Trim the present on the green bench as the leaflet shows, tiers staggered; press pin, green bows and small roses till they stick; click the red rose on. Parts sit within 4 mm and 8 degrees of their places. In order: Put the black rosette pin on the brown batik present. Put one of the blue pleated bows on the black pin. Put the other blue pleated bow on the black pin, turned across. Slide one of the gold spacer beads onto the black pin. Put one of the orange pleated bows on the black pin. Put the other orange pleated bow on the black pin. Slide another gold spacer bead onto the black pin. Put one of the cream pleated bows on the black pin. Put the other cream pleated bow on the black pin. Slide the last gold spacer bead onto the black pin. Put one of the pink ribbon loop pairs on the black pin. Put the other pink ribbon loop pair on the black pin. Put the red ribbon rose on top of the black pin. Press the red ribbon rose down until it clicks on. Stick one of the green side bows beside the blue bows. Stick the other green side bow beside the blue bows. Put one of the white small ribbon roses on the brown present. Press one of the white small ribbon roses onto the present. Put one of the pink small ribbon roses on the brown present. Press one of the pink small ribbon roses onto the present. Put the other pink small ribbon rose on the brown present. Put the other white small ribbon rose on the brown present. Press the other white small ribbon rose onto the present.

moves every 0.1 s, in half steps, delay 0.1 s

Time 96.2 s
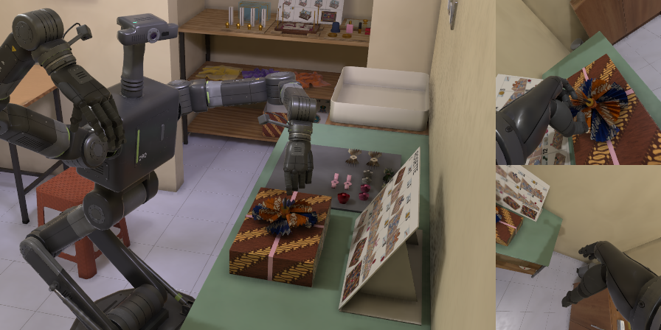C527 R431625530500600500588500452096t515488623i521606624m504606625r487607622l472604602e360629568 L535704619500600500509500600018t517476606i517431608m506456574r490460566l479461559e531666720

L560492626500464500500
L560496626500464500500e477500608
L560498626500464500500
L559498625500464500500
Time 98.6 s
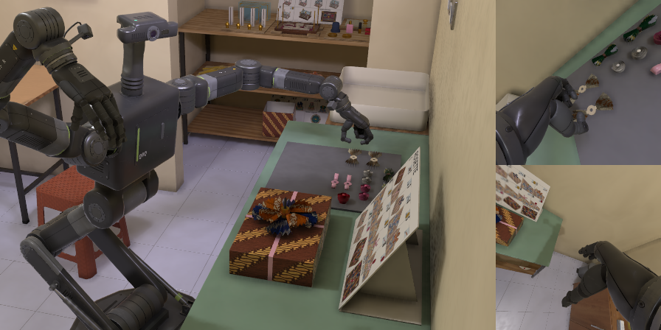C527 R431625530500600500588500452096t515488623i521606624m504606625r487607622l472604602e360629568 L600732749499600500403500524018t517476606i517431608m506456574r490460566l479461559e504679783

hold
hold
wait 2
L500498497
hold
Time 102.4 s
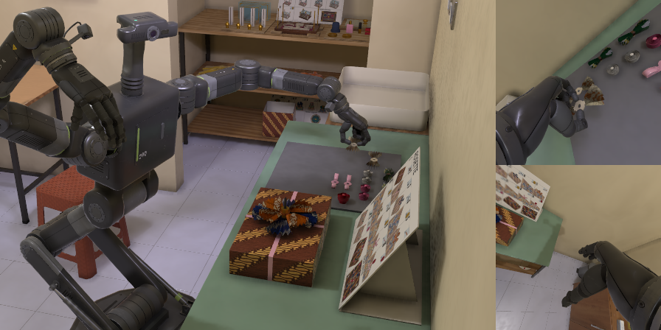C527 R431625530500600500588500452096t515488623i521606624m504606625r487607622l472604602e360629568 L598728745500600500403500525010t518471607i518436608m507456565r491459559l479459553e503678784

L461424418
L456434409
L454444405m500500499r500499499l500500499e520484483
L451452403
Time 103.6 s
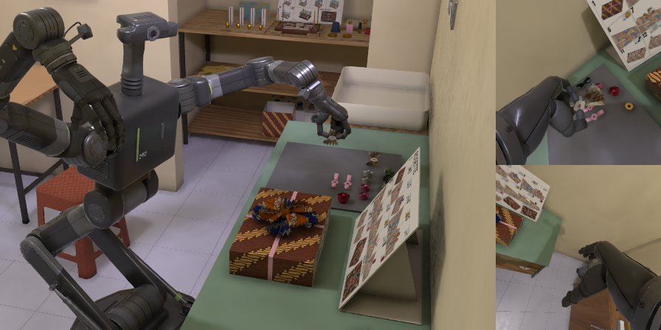C527 R431624530500600500588500452096t515488623i521606624m504606625r487607622l472604602e360629568 L570699689500600500403500525010t518471607i518436608m507455562r490458556l478459551e517670767

L447486395e538476423
L447490395
L447490397
L447492397
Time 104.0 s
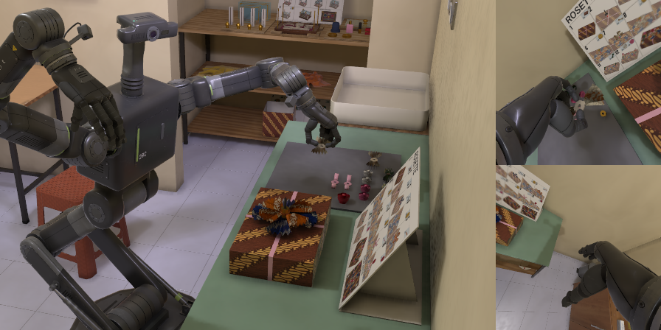C527 R431625530500600500588500452096t515488623i521606624m504606625r487607622l472604602e360629568 L559697668500600500403500525010t518471607i518436608m507455562r490458556l478459551e525666751

L445494396
L445496396e515482396
L445496396e508478393
L447494397
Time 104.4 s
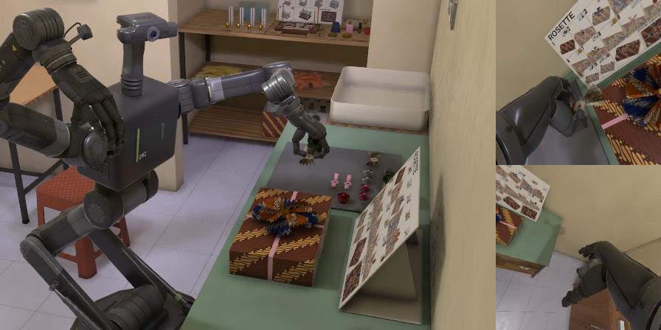C527 R431625530500600500588500452096t515488623i521606624m504606625r487607622l472604602e360629568 L548696647500600500403500525010t518471607i518436608m507455562r490458556l478459551e530663731

L447498397
L447500397
L450506407
L456510419e479492412
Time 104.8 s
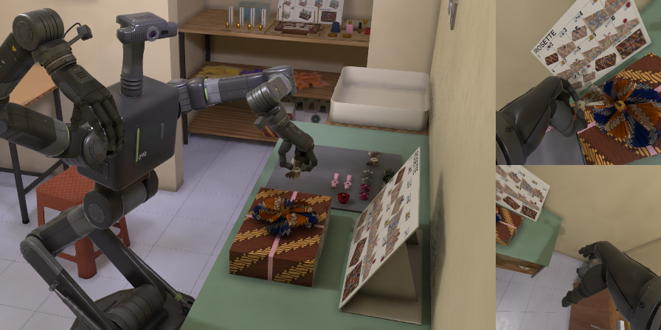C527 R431625530500600500588500452096t515488623i521606624m504606625r487607622l472604602e360629568 L538696626500600501403500525010t518471607i518436608m507455562r490458556l478459551e529660710

L468518443
L483526470
L495528494
hold
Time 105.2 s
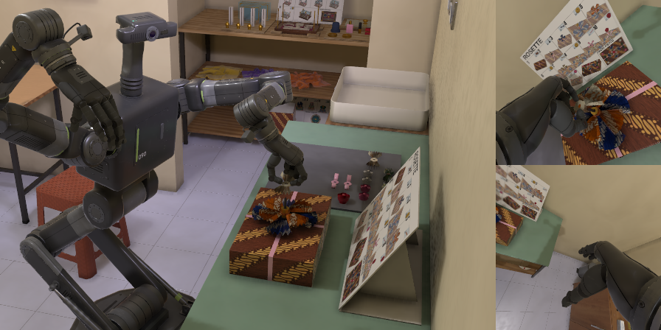C527 R431625530500600500588500452096t515488623i521606624m504606625r487607622l472604602e360629568 L531700613500600501403500525010t518471607i518436608m507455562r490458556l478459551e526660697

L500502503t499496498r500499499
hold
hold
hold
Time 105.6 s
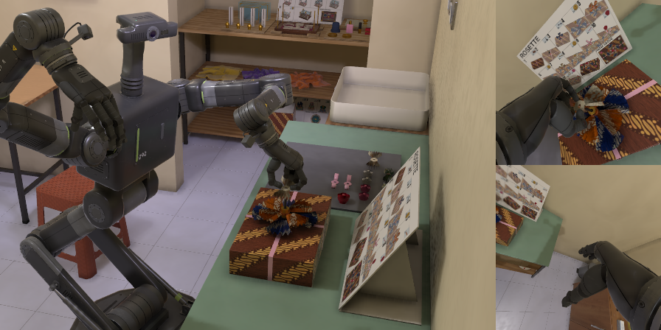C527 R431625530500600500588500452096t515488623i521606624m504606625r487607622l472604602e360629568 L531702613500600500403500525010t517471607i518436608m507455562r490457556l478459551e526662697

hold
L498498506
hold
hold
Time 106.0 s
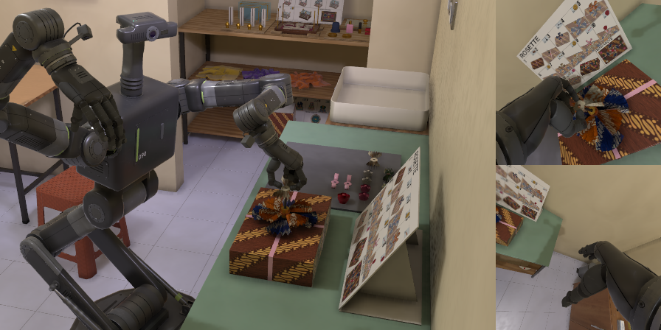C527 R431625530500600500588500452096t515488623i521606624m504606625r487607622l472604602e360629568 L531702614500600500403500525010t517471607i518436608m507455562r490457556l478459551e526662697

hold
L502508504500498500500
L502518504500496500500t500497498i500505497m500500501r500500501l500500501
L502526504t500498499m500500502
L500528503i500504498m500500503r500501502l501500502
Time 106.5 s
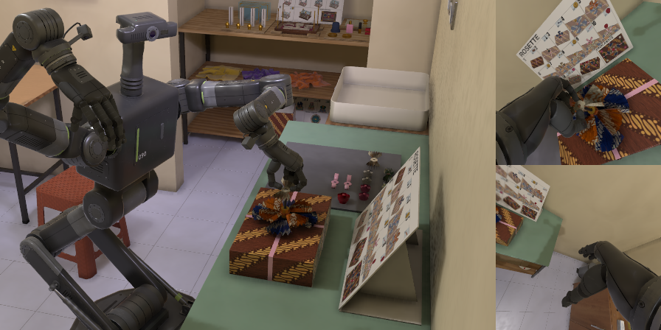C527 R431625530500600500588500452096t515488623i521606624m504606625r487607622l472604602e360629568 L531704614500600500403500523010t517471607i518436608m507455563r490457556l478459551e526663697

L499530502m500501503r500501502l501501502
L499534502r500501502
L499536502t500498499m500501502l500501502
L500534503r500500502
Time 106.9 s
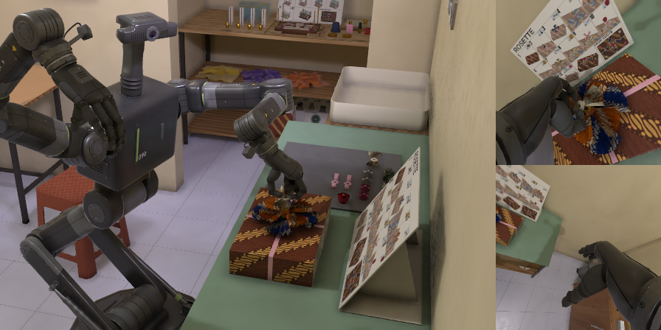C527 R431625530500600500588500452096t515488623i521606624m504606625r487607622l472604602e360629568 L531710614500600500403500523010t517471607i518436608m507456566r490458559l479459553e527666697

L499528504m500500502
L498518503
hold
L499500502l501500501
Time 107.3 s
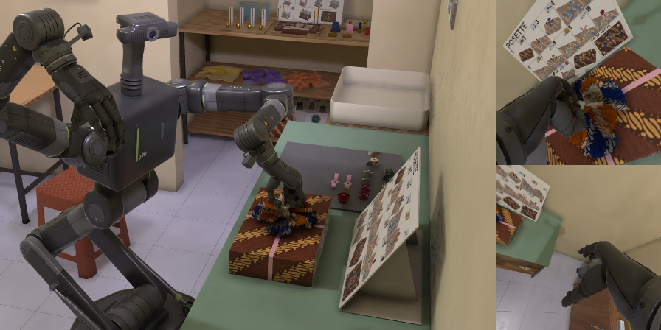C527 R431625530500600500588500452096t515488623i521606624m504606625r487607622l472604602e360629568 L531716614500600500403500523010t517471607i518437608m507456568r490458560l478460554e527670697

Lr500501501
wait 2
Lt500499499i500502499
Lt500500499i500501500r500499500
Lt500501500i500499500
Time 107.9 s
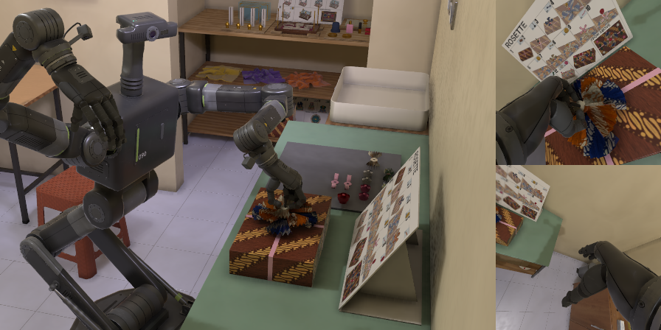C527 R431625530500600500588500452096t515488623i521606624m504606625r487607622l472604602e360629568 L531716614500600500403500523010t517471607i518436608m507456568r490459561l479460555e527670697

Lt500502500i500498500
Lt500503501i500497500
Lt499504500i499495500m500500502r500501501l500501501
Lt500503500m500500504r500500502l500500502
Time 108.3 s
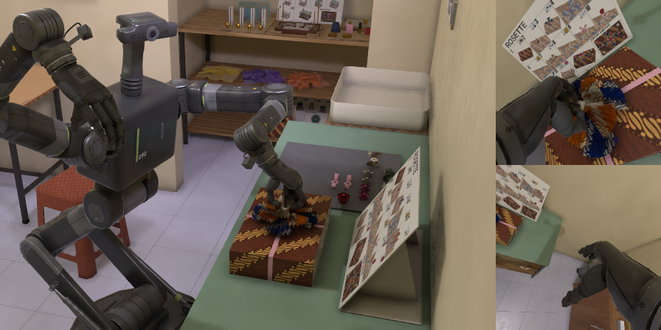C527 R431625530500600500588500452096t515488623i521606624m504606625r487607622l472604602e360629568 L531716614500600500403500523014t517474607i518434608m507456568r490458561l479460556e527670697

Lm500500504l500500502
Lm500500503r499500502l500500502
Lm500500502
L500488503r500500502l500500501
L500468503r500501501l500500501e497476498
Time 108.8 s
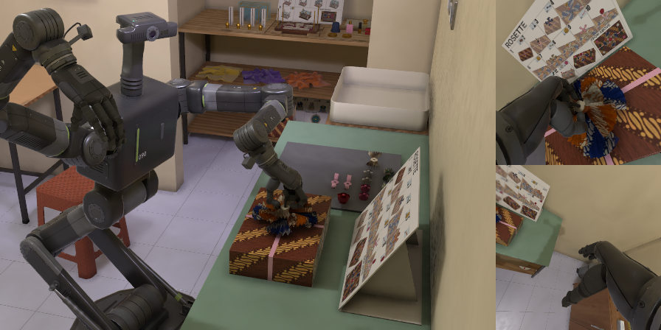C527 R431625530500600500588500452096t515488623i521606624m504606625r487607622l472604602e360629568 L531716614500600500403500523017t517476607i517431608m507456573r490459564l479460558e527670697

L502442507r500501501
L506418512r500501501
L521416536
L543424570
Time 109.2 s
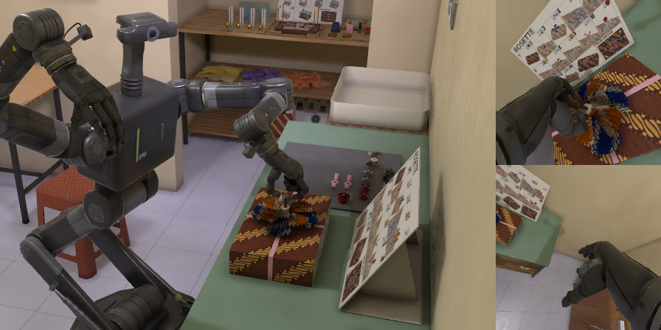C527 R431625530500600500588500452096t515488623i521606624m504606625r487607622l472604602e360629568 L531709614500600500403500523018t517476607i517431608m507456574r490460565l478460559e527664698

L563446600e515478599
L573462613
L572478614
L572486614
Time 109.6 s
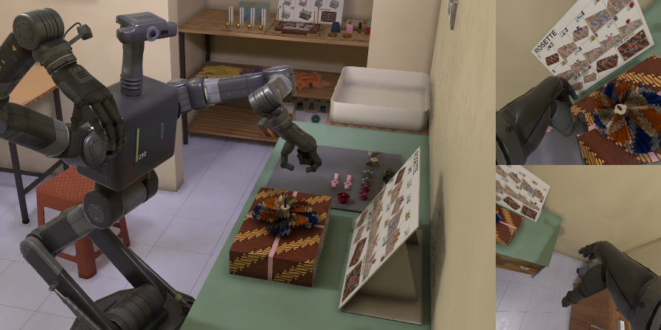C527 R431625530500600500588500452096t515488623i521606624m504606625r487607622l472604602e360629568 L543695631500600500403500523018t517476607i517431608m507456574r490460566l478460559e529660715

L573492615
L573496615e488514606
L573500615e481512606
L573500615
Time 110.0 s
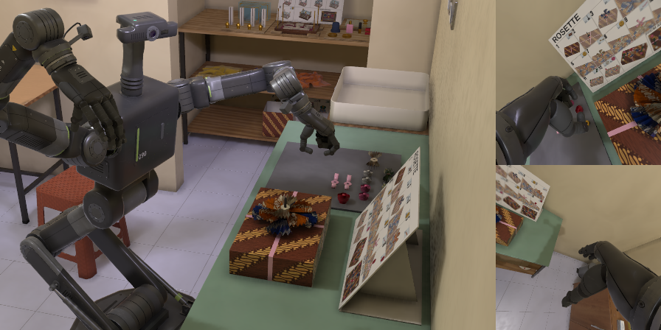C527 R431625530500600500588500452096t515488623i521606624m504606625r487607622l472604602e360629568 L557694653500600500403500523018t517476607i517431608m507456574r490460566l478460559e529663736

L573504615
L573504615
L573506615
L573508615e469514564
